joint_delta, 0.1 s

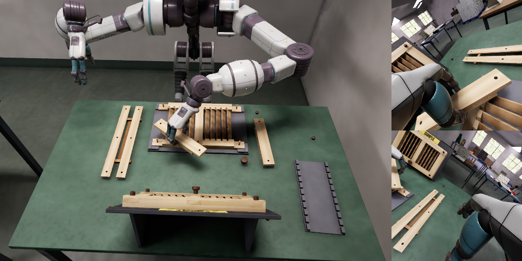R joints 32 70 37 134 77 -100 30, 501 -459 279, 0 0 -100, 100 0 0, 119, tips 21 -14 152, 30 130 154, 6 130 155. L joints 121 38 -93 112 63 -57 43, 725 -27 107, 3 -1 -100, -78 63 -3, 44, tips 21 -26 153, 33 -91 155, 9 -91 154. Torso joints 377. Base. Camera 1493 80 1055, -64 -3 -76, -4 100 0

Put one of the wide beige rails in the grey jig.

R499500500500499500500500t500500500i500500500m500500500 L500496500508603558324485t502477494i499512498m500512497 B500500500
